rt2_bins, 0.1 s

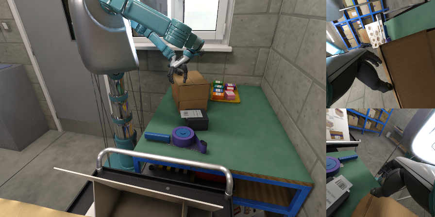R 307 -275 1048, -7 -18 -98, -97 23 2, 50, tips 15 14 125, 22 79 126, 4 79 125. L 438 -88 1025, 55 -70 -46, 76 65 -7, 71, tips 14 -4 124, 21 -90 125, 4 -90 125. Base. Camera -119 -1125 1409, 31 81 -49, 93 -38 -3

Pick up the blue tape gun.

0 120 122 126 132 129 142 122 128 128 128 128 128 128 128 128 128 128 128 128 128 128 128 108 128 128 128 128 128 128 128 128 128 128 128 128
